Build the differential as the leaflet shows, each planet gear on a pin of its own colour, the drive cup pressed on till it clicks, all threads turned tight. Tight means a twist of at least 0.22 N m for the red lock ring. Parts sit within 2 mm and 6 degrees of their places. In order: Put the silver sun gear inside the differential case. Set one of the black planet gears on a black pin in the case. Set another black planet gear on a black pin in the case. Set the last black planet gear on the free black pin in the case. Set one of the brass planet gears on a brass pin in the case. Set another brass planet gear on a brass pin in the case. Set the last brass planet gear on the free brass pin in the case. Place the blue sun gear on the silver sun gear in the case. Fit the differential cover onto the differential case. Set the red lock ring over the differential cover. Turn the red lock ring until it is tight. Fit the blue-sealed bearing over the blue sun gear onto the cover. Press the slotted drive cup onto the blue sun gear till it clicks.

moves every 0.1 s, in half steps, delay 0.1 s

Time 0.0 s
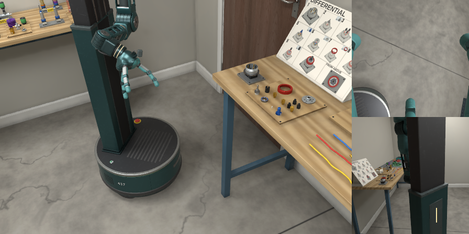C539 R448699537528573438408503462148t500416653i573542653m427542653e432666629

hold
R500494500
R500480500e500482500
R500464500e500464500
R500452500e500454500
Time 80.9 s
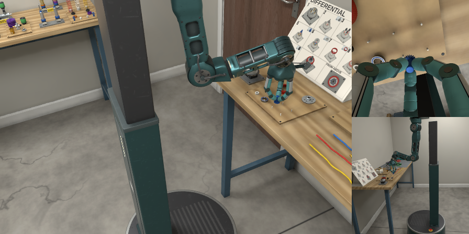C539 R581696514500600500461500408007t500487652i510506652m490506652e510650490

R479460600
R479464600502498502500
R479466600
R479470602500498500500
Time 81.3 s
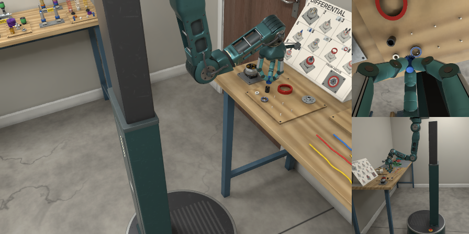C539 R577687535500600500462500408007t500487652i510506652m490506652e513650494

R477476602500498500500
R477482604
R479490604
R479508596502498500500
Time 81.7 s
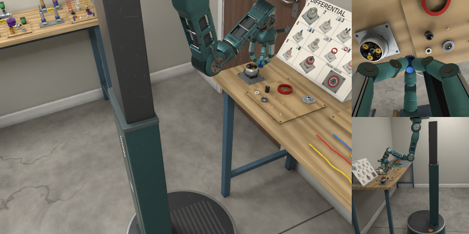C539 R572682556500600499463499407007t500487652i510506652m490506652e518648502

R481524584
R488538554i491494494m509493494
R494540526i491494494m509493494
R498526508i491494494m509493494
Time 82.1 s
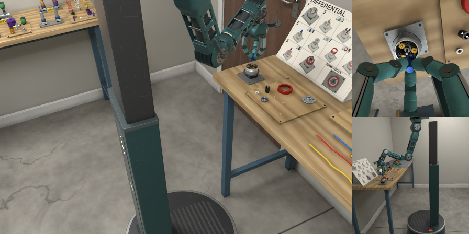C539 R569686573500600499464499407007t500487652i510506652m490506652e520646510

Ri491494495m509493495
Ri491494495m509493495
R502500498i491494495m509493495
Ri491494494m509493494
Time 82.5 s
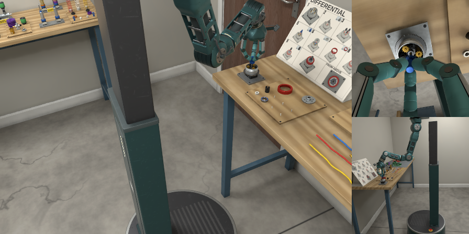C539 R568689574500600500464500407007t500487652i510506652m490506652e520646510

R502506498i491494494m509493494
R500510498500498500500i491494494m509493494
R500512498t500508496i491494495m508493495
R500510498i491494495m508493495
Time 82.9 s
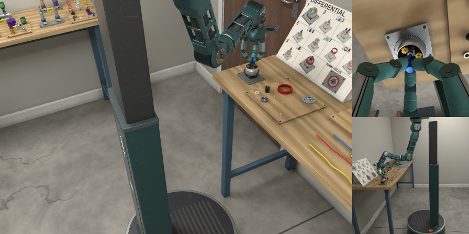C539 R569691574500600500464500407007t500487652i510506652m490506652e520646509

R500510498i491494495m508493495
R500512500i491493495m508493495
R500512500i491493495m508493495
R500512500i491493495m508493495
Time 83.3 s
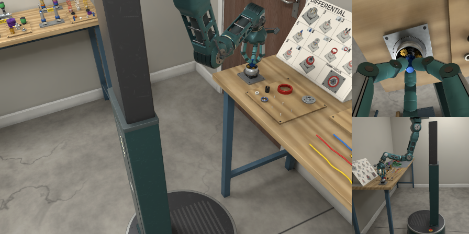C539 R569693574500600500465500406007t500487652i510506652m490506652e519646509

R500510500i491493494m508493494
R500510500i491493494m508493494
Ri491493494m509493494
Ri491493495m509493495
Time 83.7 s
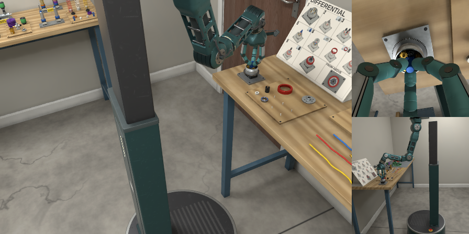C539 R569695574500600500465500406007t500487652i510506652m490506651e519646509

Ri491494495m508493495
Ri491493495m508493495
Ri492494495m508493495
Rt500497501i501499500m499499500
Rt500475507i524513506m479510506
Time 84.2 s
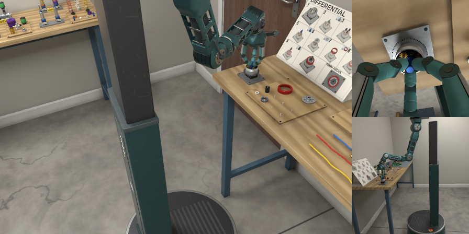C539 R569695574500600500465500406007t500487652i510506652m490506652e519646509

Rt500444505i549528505m459523507
Rt500438501i550529503m447530502
Rt500454495i543525496m459524498
Rt500477494i525515493m470517493
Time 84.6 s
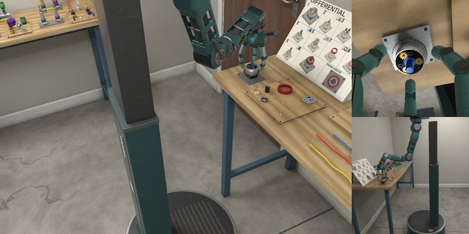C539 R569695574500600500465500406094t500440659i548528659m457525659e519646509

hold
Rt500496499
hold
R502500498500500498500t500505500i498499500m502499500
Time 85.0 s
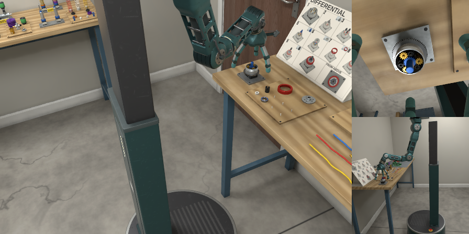C539 R569695574500600500465500406148t500417653i572542653m428541653e519646509

R512496484502500494500t500515500i493496500m507496500
R526494468504500488500t500512499i489494500m510494500
R542494450504500484500t500509499i490494500m509495500
R554498436504500484500t500504500i490494500m509495500
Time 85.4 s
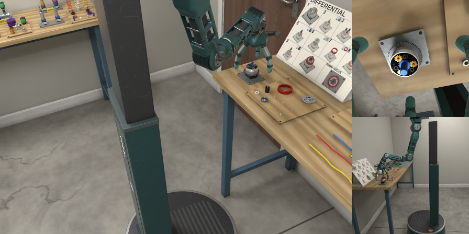C539 R572695571504600501465503406133t500428653i566538653m434538653e518647506

R562502430504500484500t500504500i490494500m509495500
R562506428504500484500t500504500i490494500m509495500
R562508430504500484500t500506500i490494500m509495500
R560510428504500484500t500507500i490494500m510495500
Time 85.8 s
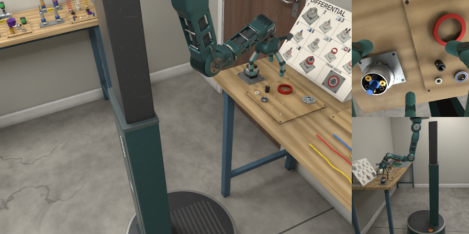C539 R584695557516599505466510407112t500433653i554531653m445532653e516649499

R562510428504500484500t500508500i490494500m510494500
R562512428504498484500t500508500i490494500m510494500
R562512430504498484500t500508500i490494495m510494498
R560514430504500482500t500508500i490494490m510494493
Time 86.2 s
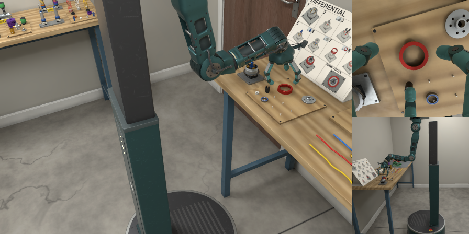C539 R597697542526596508468517407089t500442653i542524653m456526653e516649495

R558514434504500482500t500508500i490494486m510494488
R550516440504500484500t500510497i492495488m511494486
R540516454504500484500t500512492i496498493m504498493
R528516466504500484500t500512489i498499497m503498495
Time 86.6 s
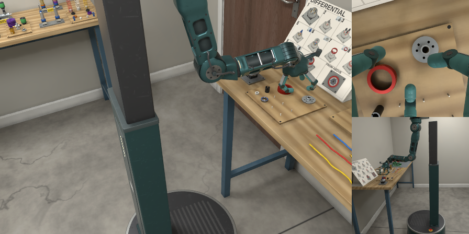C539 R610700529537592512470524408061t500452652i529517640m469518642e518649492

R516510482t500512487m502499498
Rt500508496i497498498m503498497
Rt500498501i499500500m501499499
R500500500t500500499
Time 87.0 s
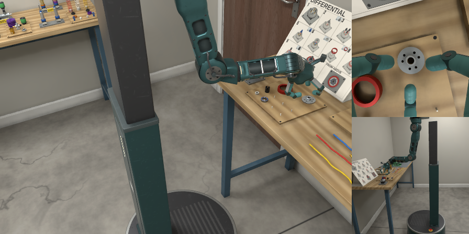C539 R614702524544589514472528408047t500468639i527516636m473516637e519649491

R500500500500500502500t500504495i498499500m502499500
R506502502496500512500t500512495i496498500m504498500
R512506504492500524500t500511497
R514508506492500530500i496498500m504498500
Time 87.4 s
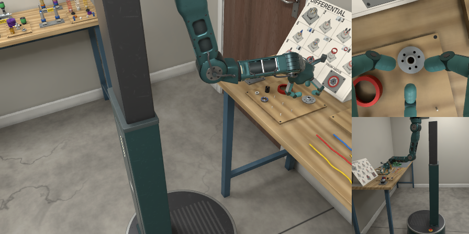C539 R614702524541590513471526408041t500471637i525514636m475515636e520649491

R514510504490500532500t500503500i496498500m504498500
R512512504490500532500t500498500i499500500m501500500
R510512504490500532500t500500499i497498498m503498498
R506514502490500532500t500499500i498499500m502499500
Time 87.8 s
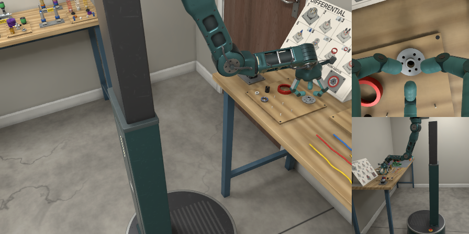C539 R616705525520598506467513406030t500478636i521512636m479512636e534644494

R504514500490500530500i498499499m502499499
R502518500494500520500t500502499i496498499m504498499
R500520500t500501500i500500501m501500500
R498518500t500502499i498499499m503499499
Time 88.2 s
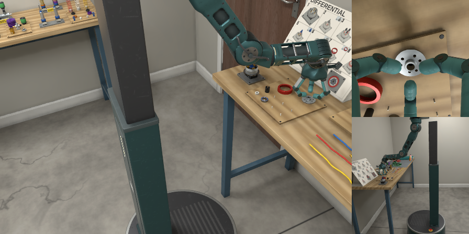C539 R617708525500600500466500406028t500477636i519511635m481511635e547637497

R500512500t500500501i501501501m499501501
R500506500
hold
hold
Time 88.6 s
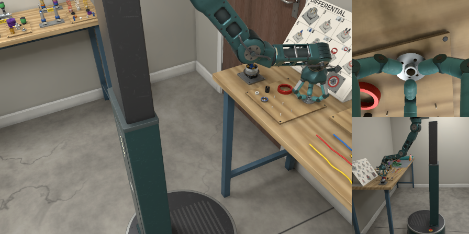C539 R616711525500600500466500406026t500478636i518511636m482510636e548636497

hold
Rt500505500i496498500m504498500
hold
Rt500505500
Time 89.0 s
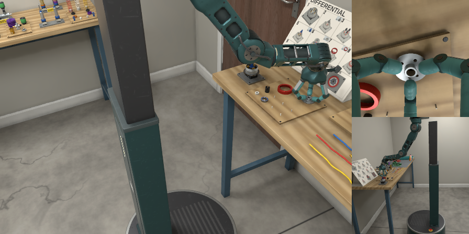C539 R616711525500600500466500406026t500479636i518511636m482511636e548636497

Rt500504500i496498500m504498500
Rt500503500i496498500m504498500
Rt500504500
Rt500499500i501500500
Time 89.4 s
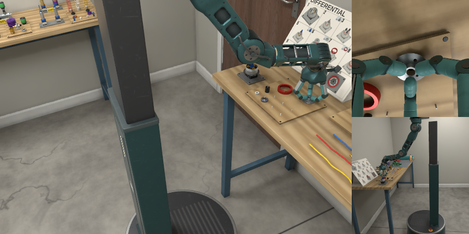C539 R616711525500600500466500406015t500485636i514508636m486508636e548636497

Rt500501498i498499498m502499498
Rt500502498i496498497m504498497
hold
R500496500i495497497m504498497
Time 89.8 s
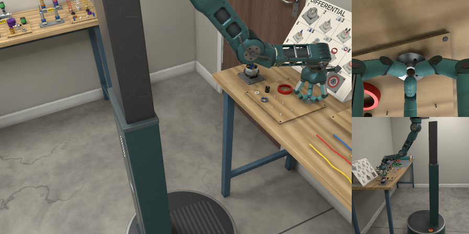C539 R616711525500600500466500406014t500485636i514508636m487507636e548636497

R500490500t500503498
R500482500m505497497
R500474500
R494470508500492500500i494497497
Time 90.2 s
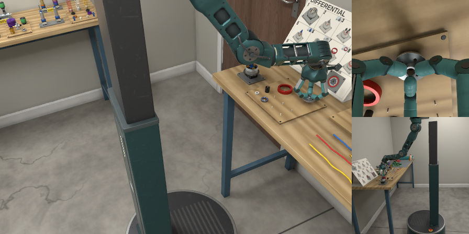C539 R616708525500600500466500406014t500485636i514508636m487507636e547637497

R480472522500478500500
R462472540500468500500
R446472556500464500500
R436470566500462500500
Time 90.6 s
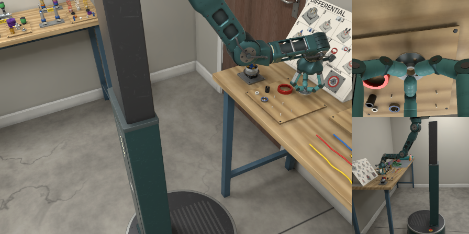C539 R611702531500600500482500402013t500485636i514508637m487507636e544638498

R432472570500462502500
R432474570500464502500t500504498i493496495m506497496
R434476570500464502500
R432478570500464502500
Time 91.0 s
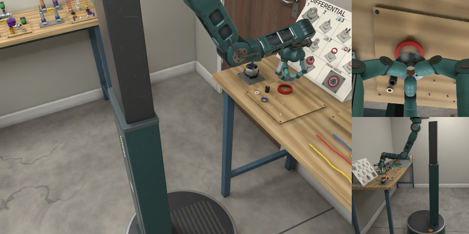C539 R597697545500600500508499400013t500485636i514508636m487507636e538641503

R432480570500464500500m507496495
R432482570502464500500
R432482572502462502500
R434484568500462502500
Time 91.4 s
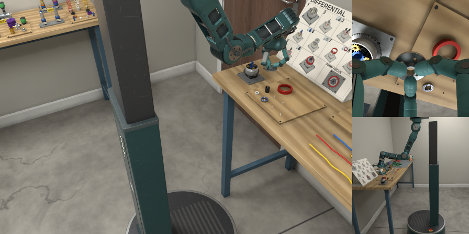C539 R583693560501600500534500406013t500485636i514508636m487507636e533642508

R440490564500464500500
R450498554500464500500
R462506540500464502500
R476508524502472502500
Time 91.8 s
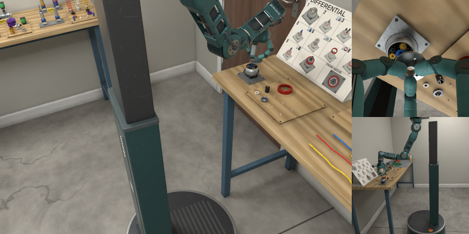C539 R571691572501600499558499419013t500485636i514508636m487507636e531641514

R490504510502486502500
hold
hold
hold
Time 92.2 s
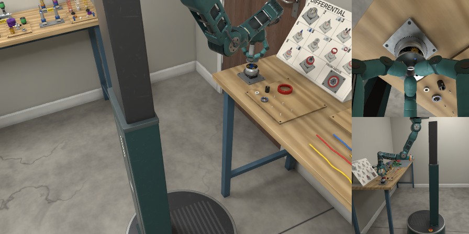C539 R568692574500600500566500425013t500485636i514508636m487507636e532640517

hold
hold
R500504500500502500500i493495494
R500508498500504500500
R500512498500504500500
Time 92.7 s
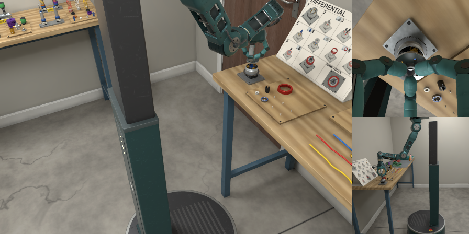C539 R569693574500600500565500424013t500485636i514508636m487507636e532640517

R500512498
R500512500
R500510500
R500510500
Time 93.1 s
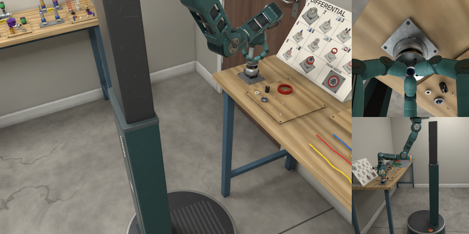C539 R569695574500600500564500423013t500485636i514508636m487507636e531640516

R500510500
R500512500
R500510500
R500510500
